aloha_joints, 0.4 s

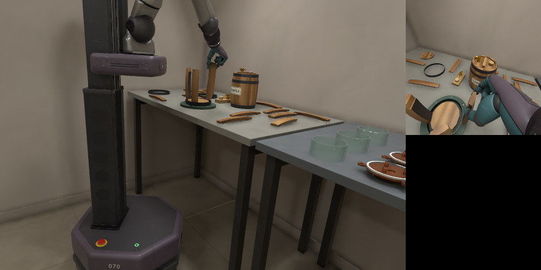R joints 36 31 59 131 71 10 -81, 371 230 1019, -27 38 -88, 83 56 -1, 17, tips 15 23 124, 15 66 125, 6 45 63, -10 43 56, -22 42 51. Torso joints 747. Base. Camera 331 -1135 1073, 1 96 -29, 100 1 6
[0.636, 0.537, 1.027, 2.286, 1.233, 0.166, -1.413, 0.18, 0.015, 0.023, 0.124, 0.015, 0.066, 0.125, 0.006, 0.045, 0.063, -0.010, 0.043, 0.056, -0.022, 0.042, 0.051, 0.747, 0.000, 0.000, 0.000]

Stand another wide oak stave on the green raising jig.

[0.651, 0.595, 1.049, 2.304, 1.267, 0.149, -1.491, 0.03, 0.016, 0.044, 0.118, 0.019, 0.045, 0.118, 0.006, 0.045, 0.063, -0.010, 0.043, 0.056, -0.022, 0.042, 0.051, 0.747, 0.000, 0.000, 0.000]
